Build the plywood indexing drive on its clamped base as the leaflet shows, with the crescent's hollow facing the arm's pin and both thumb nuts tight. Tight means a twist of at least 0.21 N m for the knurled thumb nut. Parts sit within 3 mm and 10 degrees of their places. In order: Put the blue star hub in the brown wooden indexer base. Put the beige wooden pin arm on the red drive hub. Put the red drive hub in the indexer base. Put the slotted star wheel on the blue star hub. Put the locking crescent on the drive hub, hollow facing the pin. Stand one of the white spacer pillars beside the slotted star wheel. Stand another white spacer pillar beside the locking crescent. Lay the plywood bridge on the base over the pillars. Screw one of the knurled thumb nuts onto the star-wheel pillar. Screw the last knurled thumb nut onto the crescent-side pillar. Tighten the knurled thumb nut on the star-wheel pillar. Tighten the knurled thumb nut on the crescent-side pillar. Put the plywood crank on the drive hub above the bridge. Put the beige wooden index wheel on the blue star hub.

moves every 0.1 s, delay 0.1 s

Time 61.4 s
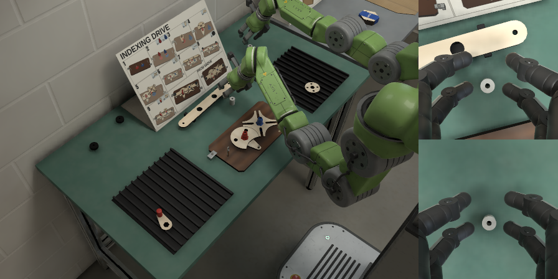C552 R538766596473590535579500561033t518475647i518524647m482525647r482476647e604702515 L516766520473587542584500554033t519525646i518476647m482476647r482524646e566728426

R501520498 L500520498
R501513498 L500513498
R501505498 L501507498
R501500498
hold
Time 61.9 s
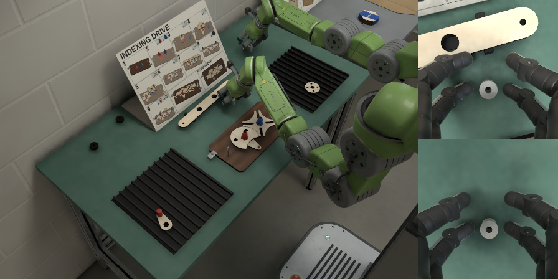C552 R538774597473590535579500561033t518475647i518524647m482525647r482476647e604705516 L516774520473587542584500554033t519525646i518476647m482476647r482524646e567731425

hold
L500499499
hold
hold
R501498498
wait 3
Lm500509500r500492501
Lm500514496r500486496
Lm500514496r500486496
Lm500514495r500486495
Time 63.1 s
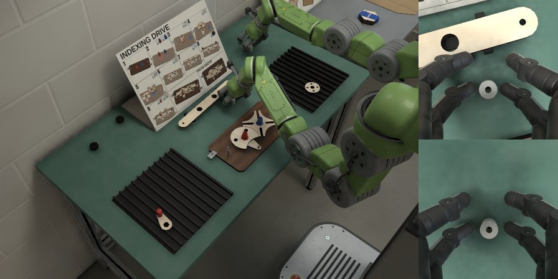C552 R538774597473590535579500561033t518475647i518524647m482525647r482476647e604705516 L516774520473587542584500554033t519525646i518476647m482483646r482518646e567731425

Lm500513494r500487494
hold
hold
Lm500513495
hold
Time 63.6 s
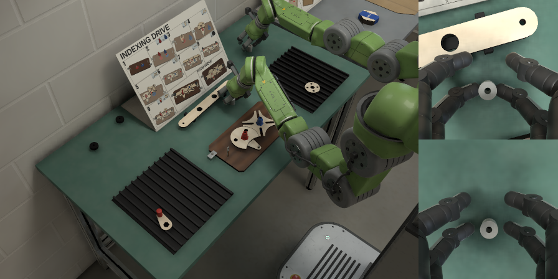C552 R538774597473590535579500561033t518475647i518524647m482525647r482476647e604705516 L516774520473587542584500554033t519525646i518476647m482485645r482515644e567731425

hold
Rm500493501r500509500
Rm500486496r500514496
Rm500486496r500514496
Rm500486495r500514495
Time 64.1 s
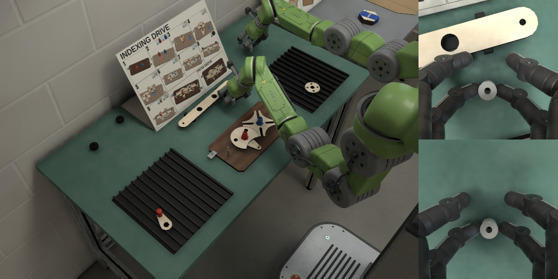C552 R538774597473590535579500561033t518475647i518524647m482517646r482484645e604705516 L516774520473587542584500554033t519525646i518476647m482485645r482515644e567731425

Rm500487495r500513495
hold
hold
Rm500487495
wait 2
L500485499
L501470499
L505457498
L511453495499502500500
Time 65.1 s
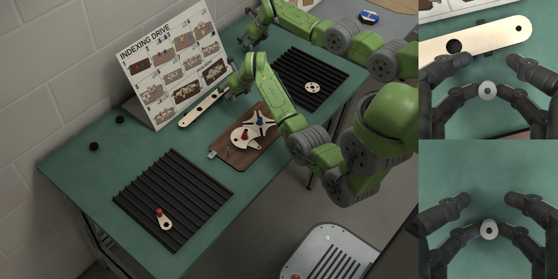C552 R538774597473590535579500561033t518475647i518524647m482516645r482485645e604705516 L516768520473587542584500554033t519525646i518476647m482485645r482515644e567729425

R502498498 L526464489499505501500
L542480484499508501500
L550492481499510501500
L552498481499510501500
L549505482499509500500
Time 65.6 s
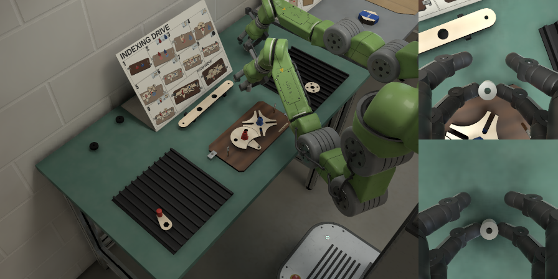C552 R538774597473590535579500561033t518475647i518524647m482516645r482485645e604705516 L533752514476586544589502545033t519525646i518476647m482485645r482515644e573727419

L543509484499507500500
L533512487499504500500
L523513491
L512509495
L504503497
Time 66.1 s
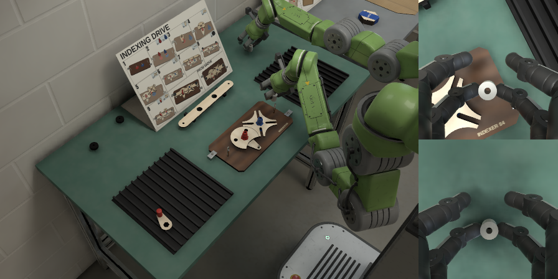C552 R538774596473590535579500561033t518475647i518524647m482516645r482485645e604705516 L553757507479587546593504536033t519525646i518476647m482485645r482515644e581731408

hold
hold
hold
L501501499
L501504499
L500505499
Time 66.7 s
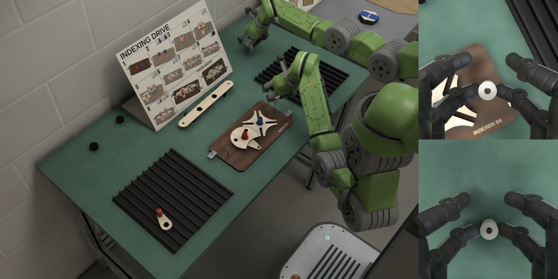C552 R538774597473590535579500561033t518475647i518524647m482516645r482485645e604705516 L554758507480587545593503536033t519525646i518476647m482485645r482515644e582732408

L500504499
L500504499
L500505498
L500505498
L501504499
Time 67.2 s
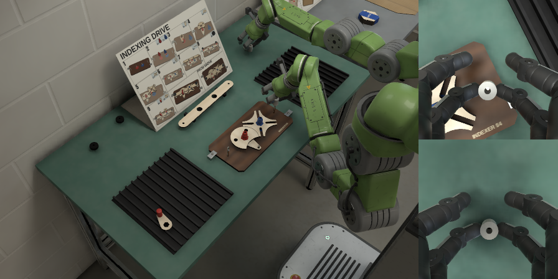C552 R538774597473590535579500561033t518475647i518524647m482516645r482485645e604705516 L554761507480587545593503535033t519525646i518476647m482485645r482515644e582733407

L501504499
L500505499
L500505498
L501504498
L501503498
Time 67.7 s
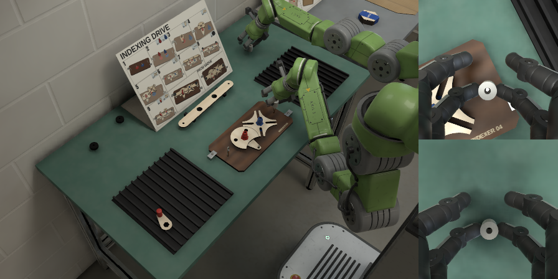C552 R538774597473590535579500561033t518475647i518524647m482516645r482485645e604705516 L554764507480587545593503535033t519525646i518476647m482485645r482515644e582734406

L501502499
L500501500
hold
L499501498
hold
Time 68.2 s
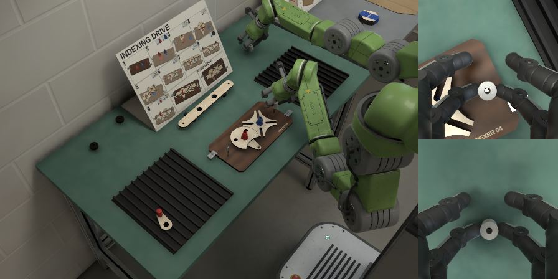C552 R538774596473590535579500561033t518475647i518524647m482516645r482485645e604705516 L554765507480587545593503535033t519525646i518476647m482485645r482515644e582734406

L500502498
L501501499
L501502499
L501503499
L500504499
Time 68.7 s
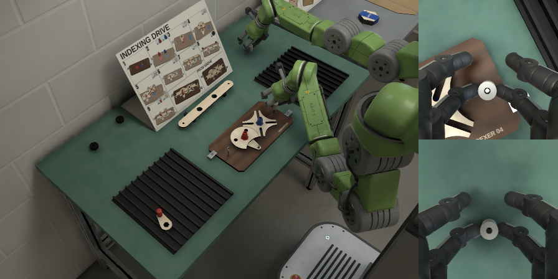C552 R538774597473590535579500561033t518475647i518524647m482516645r482485645e604705516 L554766507480587545593503535033t519525646i518476647m482485645r482515644e582735406

L500505499
L500504499
L501504498
L501504498
L500505499
